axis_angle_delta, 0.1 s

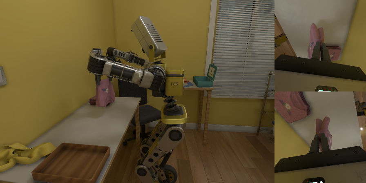R 412 -81 1060, 17 2 -98, -94 30 -16, 8. L 454 43 1059, 13 -12 -98, 94 -29 16, 6. Base. Camera -11 1026 1302, 18 -94 -29, -98 -18 -4

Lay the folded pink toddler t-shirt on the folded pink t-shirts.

right position: 0.5 -1.2 0.0; rotation: -0.04 -0.01 1.00 6.0; gripper: 0.8
left position: -0.8 -0.9 0.1; rotation: 0.00 0.01 1.00 6.0; gripper: 0.4
base: 0.0 0.0 0.0
